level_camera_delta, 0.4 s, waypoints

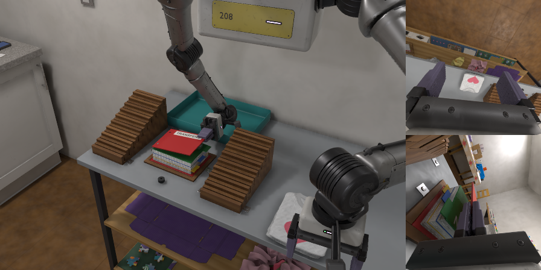R 2 844 1192, -51 5 -86, -15 -99 4, 3. L 205 556 434, 0 100 0, -92 0 40, 94. Base. Camera 943, 0 57 82, 100 0 0

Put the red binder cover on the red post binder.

R498495502493501492497 B500500500
